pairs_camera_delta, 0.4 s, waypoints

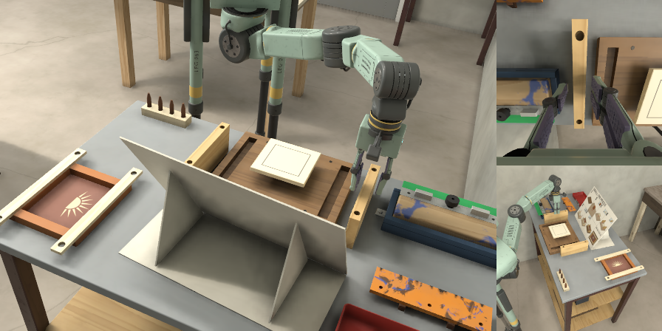R 257 36 1082, -6 78 62, -91 -29 28, 39. Base. Camera 792, 6 -78 -62

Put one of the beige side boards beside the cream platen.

position x=-3 y=+39 z=+31 rotation rx=-0.1 ry=+0.0 rz=+0.1 | base forward=+0 left=+0 turn_left=+0.0
